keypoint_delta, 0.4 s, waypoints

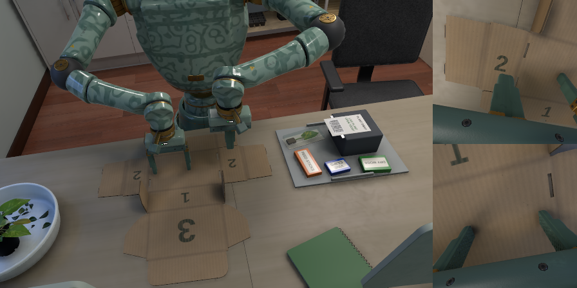R -201 744 644, 2 98 -18, -100 0 -9, 94. L -17 666 654, -4 100 -1, -99 -4 -10, 0. Base. Camera 1510, -6 71 70, 100 8 0

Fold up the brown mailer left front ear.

R500512500504501501495500500 L531533579504501504504500504 B500500500
